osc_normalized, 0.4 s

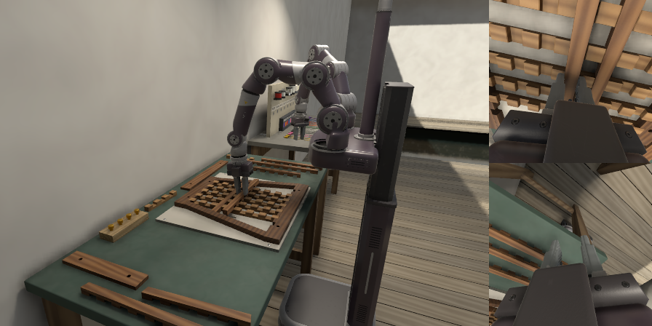R 304 -440 132, 0 0 -100, -70 -71 0, 34. L 377 249 59, -11 0 -99, 99 0 -11, 21. Base. Camera -51 1269 566, 36 -87 -33, -92 -38 1

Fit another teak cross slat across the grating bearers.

[-0.001, 0.002, 0.001, 0.000, 0.000, 0.000, 0.27, 0.002, -0.013, -0.021, 0.000, 0.000, 0.000, 1.00, 0.000, 0.000, 0.000]
